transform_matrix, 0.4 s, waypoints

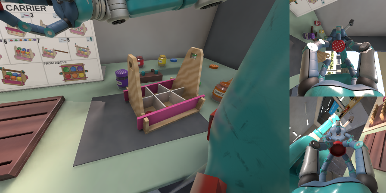R 397 -71 217, -18 98 0, -1 -1 -100, 36, tips 0 -25 122, 25 0 122, 0 25 122, -24 0 122. L 388 -20 214, 17 -99 -1, 70 12 70, 60, tips 0 37 123, 37 0 123, 0 -37 123, -37 0 123. Base. Head -49 38. Camera 134 -65 183, 52 -60 -61, -75 -66 0
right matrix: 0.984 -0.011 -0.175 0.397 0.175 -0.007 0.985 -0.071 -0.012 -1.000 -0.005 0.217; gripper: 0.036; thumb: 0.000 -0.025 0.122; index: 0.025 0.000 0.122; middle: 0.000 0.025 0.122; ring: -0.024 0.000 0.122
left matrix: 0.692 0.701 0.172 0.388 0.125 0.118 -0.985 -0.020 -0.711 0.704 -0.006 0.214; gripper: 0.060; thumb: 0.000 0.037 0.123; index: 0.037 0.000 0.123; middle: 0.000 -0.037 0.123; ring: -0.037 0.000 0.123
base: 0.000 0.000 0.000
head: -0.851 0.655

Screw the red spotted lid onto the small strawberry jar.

right matrix: 0.984 -0.009 -0.176 0.396 0.176 -0.008 0.984 -0.070 -0.010 -1.000 -0.006 0.217; gripper: 0.021; thumb: 0.000 -0.004 0.112; index: -0.005 0.000 0.106; middle: 0.000 -0.005 0.106; ring: 0.005 0.000 0.106
left matrix: 0.690 0.703 0.175 0.389 0.124 0.123 -0.985 -0.020 -0.713 0.701 -0.002 0.215; thumb: 0.000 0.036 0.123; ring: -0.036 0.000 0.124
base: -0.001 0.000 0.000
